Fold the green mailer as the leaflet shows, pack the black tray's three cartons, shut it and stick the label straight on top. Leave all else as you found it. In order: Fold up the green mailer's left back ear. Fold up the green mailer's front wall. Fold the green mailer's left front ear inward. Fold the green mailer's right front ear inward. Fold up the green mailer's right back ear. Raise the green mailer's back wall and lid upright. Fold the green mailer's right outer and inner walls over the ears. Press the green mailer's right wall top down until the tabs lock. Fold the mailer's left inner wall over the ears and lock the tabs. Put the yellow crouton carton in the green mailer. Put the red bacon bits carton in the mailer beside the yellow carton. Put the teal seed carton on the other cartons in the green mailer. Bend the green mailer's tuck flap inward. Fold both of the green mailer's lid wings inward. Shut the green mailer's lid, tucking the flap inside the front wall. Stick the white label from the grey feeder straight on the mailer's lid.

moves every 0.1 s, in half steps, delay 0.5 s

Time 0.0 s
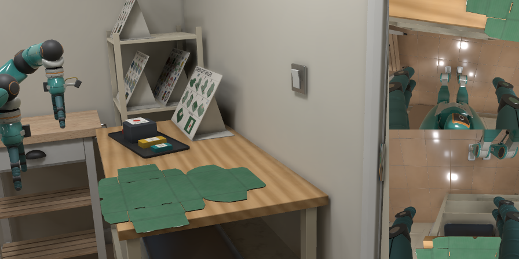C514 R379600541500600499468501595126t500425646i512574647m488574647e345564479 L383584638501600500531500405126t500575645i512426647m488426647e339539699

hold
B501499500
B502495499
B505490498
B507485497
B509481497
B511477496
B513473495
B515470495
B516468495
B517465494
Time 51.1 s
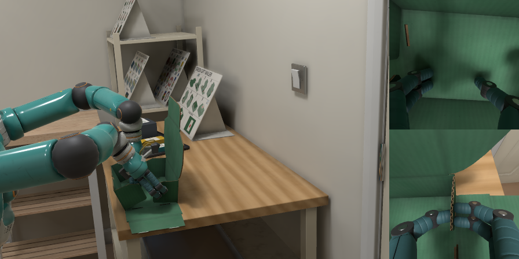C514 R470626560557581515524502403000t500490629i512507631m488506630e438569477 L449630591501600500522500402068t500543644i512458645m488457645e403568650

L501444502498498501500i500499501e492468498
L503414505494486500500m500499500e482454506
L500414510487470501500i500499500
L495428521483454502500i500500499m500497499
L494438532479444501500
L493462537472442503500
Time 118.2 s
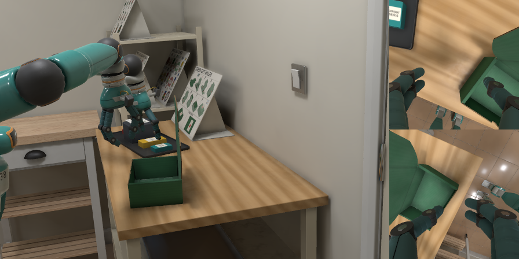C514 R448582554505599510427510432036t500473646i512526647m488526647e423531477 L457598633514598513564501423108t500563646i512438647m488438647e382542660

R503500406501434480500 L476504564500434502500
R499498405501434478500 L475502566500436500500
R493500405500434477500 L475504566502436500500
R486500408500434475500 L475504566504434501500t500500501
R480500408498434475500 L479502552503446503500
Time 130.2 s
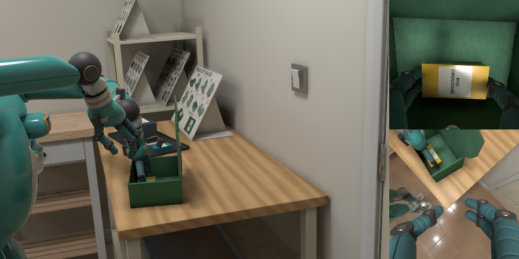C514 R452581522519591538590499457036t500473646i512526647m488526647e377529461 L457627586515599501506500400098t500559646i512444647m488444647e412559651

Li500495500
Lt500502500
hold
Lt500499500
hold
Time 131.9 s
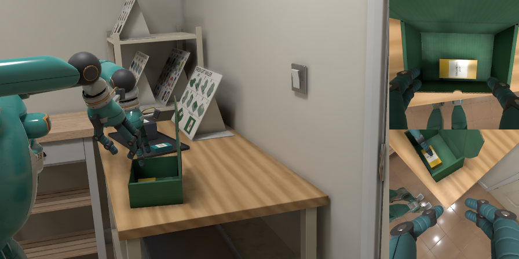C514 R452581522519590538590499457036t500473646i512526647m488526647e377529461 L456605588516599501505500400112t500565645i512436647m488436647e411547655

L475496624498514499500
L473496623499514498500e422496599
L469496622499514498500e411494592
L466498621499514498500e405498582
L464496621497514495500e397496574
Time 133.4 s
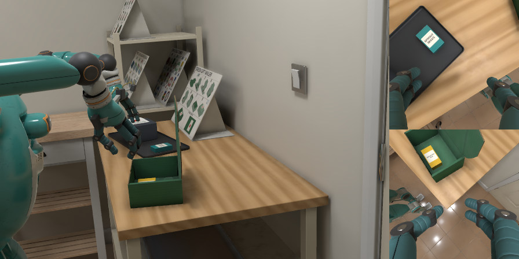C514 R452581522519590538590499457036t500473646i512526647m488526647e377529461 L431600689526596487465497406111t500565646i512436647m488437647e350543727

L446502616500514494500
L447504614502514494500
L447504614502514494500
L451502607500512494500
L468500566501508496500
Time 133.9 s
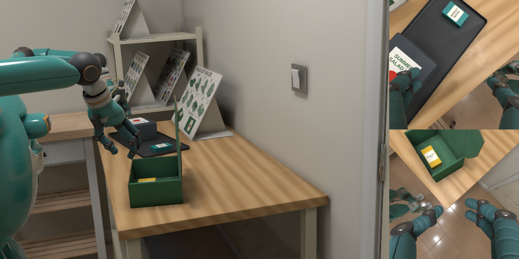C514 R452581522519590538590499457036t500473646i512526647m488526647e377529461 L417601720529594482453497412111t500565646i512436647m488437647e326538728

L488502522
L500500500
hold
hold
hold
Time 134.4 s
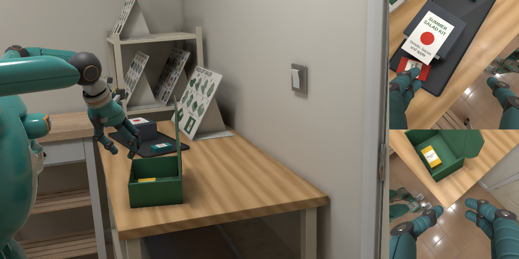C514 R452581522519591538590499457036t500473646i512526647m488526647e377529461 L403602750532592477444499417111t500565646i512436647m488437647e319536727

B500501499
B499506495
B499513489
B498520483
B498525479
B497529476
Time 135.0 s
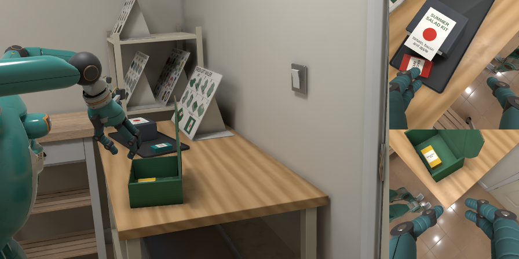C514 R452581522519591538590499457036t500473646i512526647m488526647e377529461 L402602751532592478443500418111t500565646i512436647m488437647e319536727

B497532473
B497534471
B498534471
B498532472
B497529474
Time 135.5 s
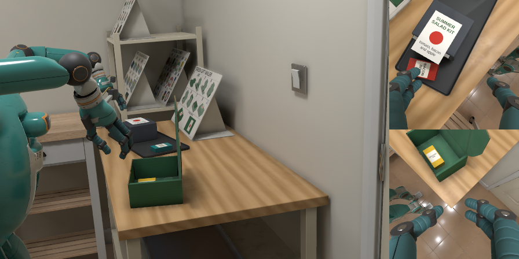C514 R446581524521590537588499453036t500473646i512526647m488526647e368529467 L407602755531592477439500421111t500565646i512436647m488437647e323536735

B497526478
B498521482
B499515487
B499509492
hold
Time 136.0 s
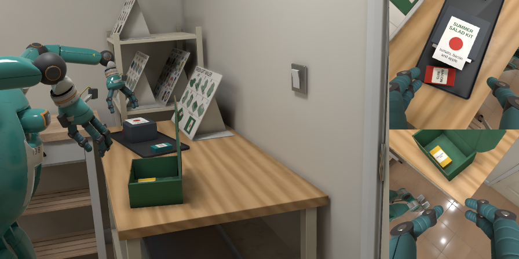C514 R433581530525591535583499444036t500473646i512526647m488526647e349529482 L419602764528592473431500428111t500565646i512436647m488437647e333536753

hold
hold
hold
hold
hold
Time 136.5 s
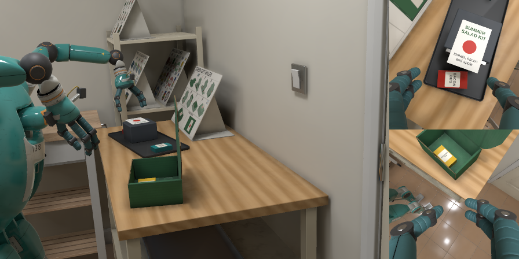C514 R425581535527591533579499439036t500473646i512526647m488526647e339529491 L426602769526592471426500432111t500565646i512436647m488437647e339536763

hold
hold
L502532502t500498500i500501500
L504566502500502500500t500495501i500503501m500504501
L504582502t500498500i500502500m500503500
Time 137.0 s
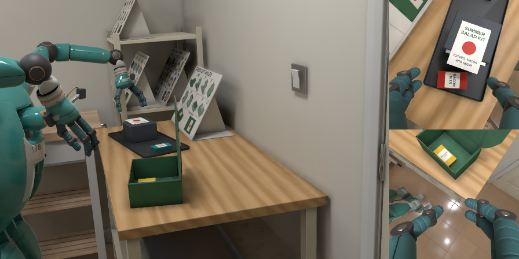C514 R425581534526591533579499439036t500473646i512526647m488526647e339529491 L426602768526592472426500432111t500565646i512436647m488437647e339536763

L502580502t500497501i500503501
L500568500t500490501i500508501m500507501
L498554500t500501500i500499500m500501500
L498542500t500495500i500504500m500505500
L500532500t500505499i500498499m500497499
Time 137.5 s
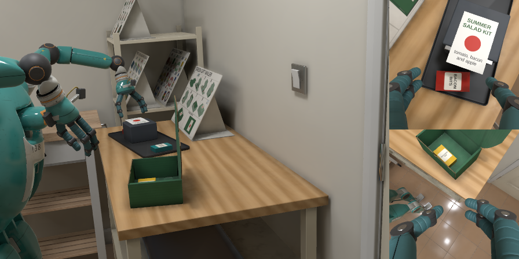C514 R425581534526591533579499439036t500473646i512526647m488526647e339529491 L427611769526592471426500433107t500562646i512437647m488438647e341538763

L500518500i500499499
hold
hold
Lt500495500i500503500m500504500
Lt500494500i500504500m500505500
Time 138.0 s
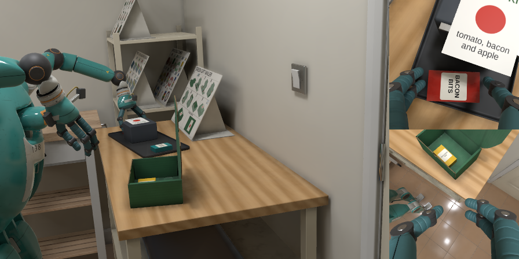C514 R425581534527591533579499439036t500473646i512526647m488526647e339529491 L426626769526592471426500433097t500557647i512442648m488444647e344544764

Lm500505500
Li500504500m500505500
Li500504500m500505500
Lt500499500i500504500m500505500
Lt500498500i500504500m500505500
Lt500497500i500504500m500505500
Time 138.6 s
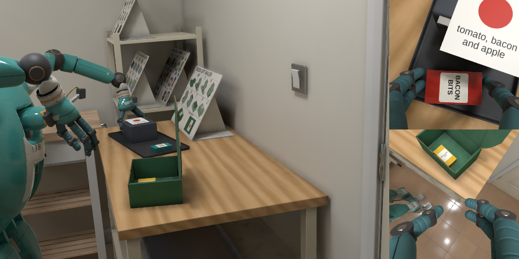C514 R425581534527591533579499439036t500473646i512526647m488526647e339529491 L426628769526592471426500433095t500556646i512443647m488445647e345545764

Lt500501500i500504500m500500501
Li500504500
Lt500499500i500500499m500501500
Lt500491500i500505500m500507500
Lt500483500i500510500m500512499
Lt500480499i500515500m500515499
Lm500515499
Lt500480499i500516499m500517499
hold
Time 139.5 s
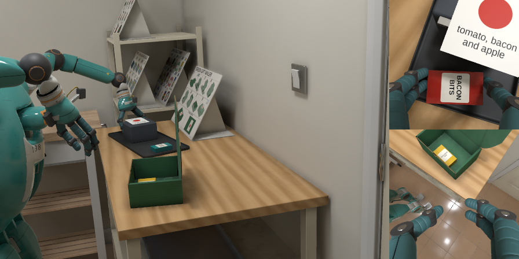C514 R425581534526591533579499439036t500473646i512526647m488526647e339529491 L426628769526592471426500433089t500556646i512450647m488449647e345545764

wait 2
L502476502
L504452506
L507430512
L507420518
L507404514
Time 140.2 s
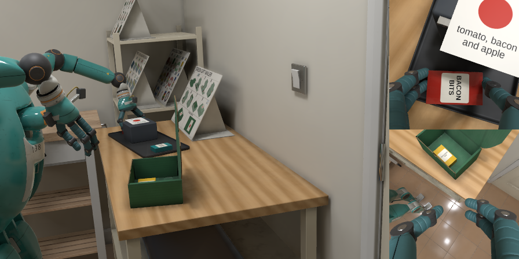C514 R425581534527591533579499439036t500473646i512526647m488526647e339529491 L426628769526592471426500433083t500552646i512452646m488452647e345545764

L504404494
L512440447500494502500
L525482399500486502500
L530500377500484502500
L530500377500482502500
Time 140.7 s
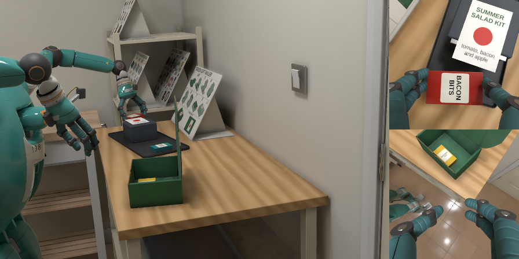C514 R425581534527591533579499439036t500473646i512526647m488526647e339529491 L428612772526592471426500433083t500552646i512452646m488452647e343541764

L529502379502482502500
L529502379500484502500e538512498
L530502377500484500500e550514494
L529500379500482500500e560516491
L527502379500482502500e575526485
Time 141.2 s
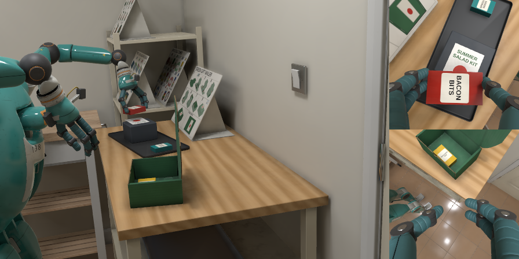C514 R425581534526591533579499439036t500473646i512526647m488526647e339529491 L433601751528593475433500426083t500552646i512452646m488452647e342537763

L527500381500482502500e581526480
L529502379500482500500e589524470
L529502379500484500500
L529500379500484500500
L529500379500482500500
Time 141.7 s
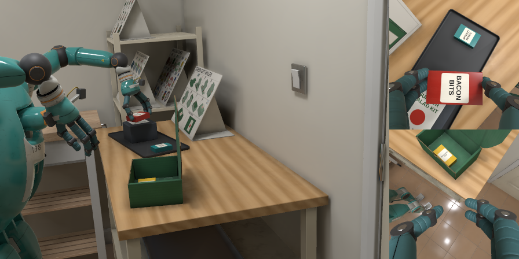C514 R425581534526591533579499439036t500473646i512526647m488526647e339529491 L441601718530593480446500416083t500552646i512452646m488452647e353541762

L529500379500482500500
L529500381500482498500
L529502379500482498500e584504404
L529500379500484498500e577498395
L530500377500484498500
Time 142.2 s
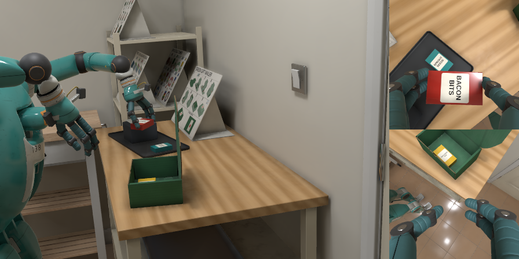C514 R425581534527591533579499439036t500473646i512526647m488526647e339529491 L449601684533593486459500409083t500552646i512452646m488452647e378548752

L529502379500482498500
L529500379500484498500
L529500379498484498500
L529500379498484496500
L529498379500484496500
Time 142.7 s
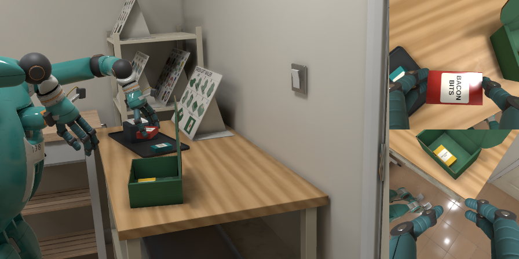C514 R425581534527591533579499439036t500473646i512526647m488526647e339529491 L457601651535593491475500403083t500552646i512452646m488452647e403550728

L529500379500484496500
L529500383498484496500
L524498401498486496500
L519496423498490496500
L519498433498492498500
